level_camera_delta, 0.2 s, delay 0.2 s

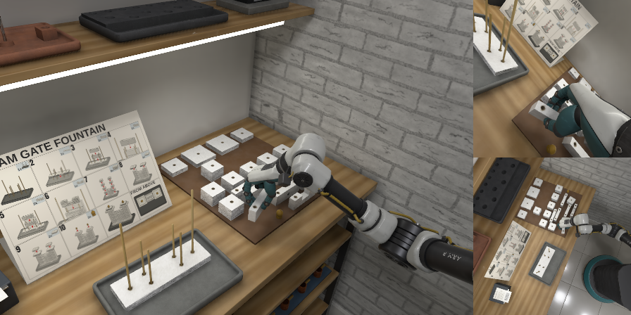R 100 675 780, 0 100 0, -89 0 46, 16, tips 15 31 124, 24 62 126, 6 63 125, -10 42 56, -22 42 50. Base. Camera 1575, 3 56 83, 100 -6 0

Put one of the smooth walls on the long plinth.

R413471476496511499485t502519494i499489496m500491496r500500500l500500500 B500500500
